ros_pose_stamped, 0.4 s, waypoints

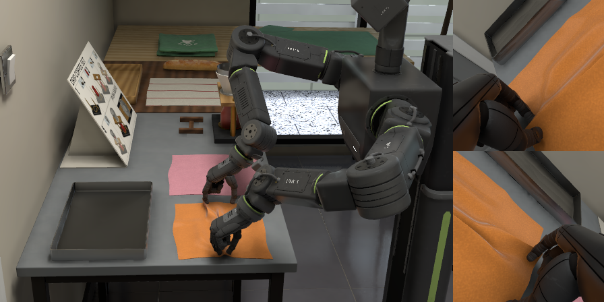R 451 8 16, -1 0 -100, 100 -4 -1, 35, tips 12 7 104, 13 72 105, 5 37 62, -8 34 56, -18 32 50. L 454 240 12, 0 0 -100, -100 5 0, 0, tips 13 -31 103, 14 -50 104, 6 -38 52, -8 -36 47, -18 -35 43. Base. Camera 561 1443 795, -8 -91 -41, -100 8 2
right_pose: {position: {x: 0.4506, y: 0.0081, z: 0.0157}, orientation: {x: -0.723, y: -0.691, z: 0.003, w: 0.003}}
right_gripper: {position: 0.0353}
right_thumb: {thumb_x: 0.0124, thumb_y: 0.0066, thumb_z: 0.1042}
right_index: {index_x: 0.0128, index_y: 0.0720, index_z: 0.1050}
right_middle: {middle_x: 0.0053, middle_y: 0.0369, middle_z: 0.0620}
right_ring: {ring_x: -0.0080, ring_y: 0.0339, ring_z: 0.0559}
right_little: {little_x: -0.0176, little_y: 0.0323, little_z: 0.0498}
left_pose: {position: {x: 0.4544, y: 0.2401, z: 0.0116}, orientation: {x: 0.689, y: -0.725, z: 0.000, w: 0.002}}
left_gripper: {position: 0.0001}
left_thumb: {thumb_x: 0.0132, thumb_y: -0.0312, thumb_z: 0.1031}
left_index: {index_x: 0.0137, index_y: -0.0500, index_z: 0.1036}
left_middle: {middle_x: 0.0058, middle_y: -0.0378, middle_z: 0.0525}
left_ring: {ring_x: -0.0082, ring_y: -0.0359, ring_z: 0.0471}
left_little: {little_x: -0.0181, little_y: -0.0349, little_z: 0.0426}
base: {forward: 0.0000, left: 0.0000, turn_left: 0.000}

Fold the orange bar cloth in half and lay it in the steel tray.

right_pose: {position: {x: 0.4514, y: 0.0079, z: 0.0102}, orientation: {x: -0.720, y: -0.694, z: 0.004, w: 0.001}}
right_gripper: {position: 0.0363}
right_thumb: {thumb_x: 0.0125, thumb_y: 0.0065, thumb_z: 0.1042}
right_index: {index_x: 0.0129, index_y: 0.0718, index_z: 0.1050}
right_ring: {ring_x: -0.0080, ring_y: 0.0339, ring_z: 0.0560}
right_little: {little_x: -0.0174, little_y: 0.0323, little_z: 0.0498}
left_pose: {position: {x: 0.4554, y: 0.2400, z: 0.0079}, orientation: {x: 0.689, y: -0.725, z: 0.003, w: -0.001}}
left_gripper: {position: 0.0004}
left_thumb: {thumb_x: 0.0142, thumb_y: -0.0400, thumb_z: 0.1002}
left_index: {index_x: 0.0143, index_y: -0.0453, index_z: 0.1018}
left_middle: {middle_x: 0.0057, middle_y: -0.0374, middle_z: 0.0529}
left_ring: {ring_x: -0.0083, ring_y: -0.0361, ring_z: 0.0470}
left_little: {little_x: -0.0175, little_y: -0.0341, little_z: 0.0432}
base: {forward: -0.0001, left: 0.0001, turn_left: 0.000}
